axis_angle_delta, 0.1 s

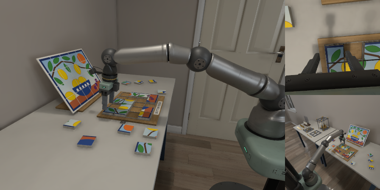R 767 101 57, 10 0 -99, 0 -100 0, 66. Base. Camera 445 789 415, 20 -90 -38, -97 -23 2

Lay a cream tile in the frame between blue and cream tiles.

position: 2.2 2.8 1.3; rotation: 0.00 -1.00 -0.06 7.8
base: 0.0 0.0 0.0
